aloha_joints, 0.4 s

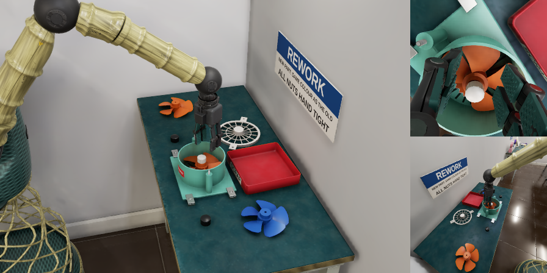R joints 148 8 -6 94 -5 -53 144, 777 -342 117, 0 0 -100, 50 -86 0, 50. Torso joints 463. Camera 318 -1510 1025, 29 76 -58, 93 -36 0
[2.581, 0.133, -0.097, 1.647, -0.080, -0.923, 2.508, 0.45, 0.463]

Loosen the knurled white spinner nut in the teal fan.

[2.607, 0.058, -0.232, 1.723, 0.086, -0.893, 2.670, 0.45, 0.463]
